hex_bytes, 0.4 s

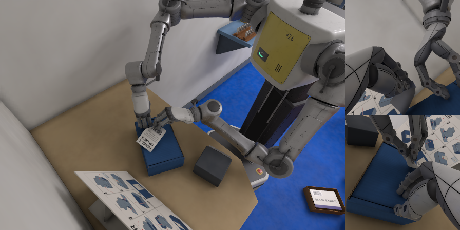R -84 718 556, 7 100 1, 13 0 -99, 23, tips 15 31 134, 25 70 135, 7 70 135, -11 71 132. L -37 653 485, -74 64 -22, 61 77 18, 0, tips 18 -48 133, 26 -56 136, 6 -53 134, -11 -50 130. Base. Camera 814, 3 77 64, 100 -4 0

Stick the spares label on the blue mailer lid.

7FA7D9759800800800C3180080080080080080080080080080080080082972073B7FC91F8EDFFF8008008007F680A7F4800800800800800800800800800
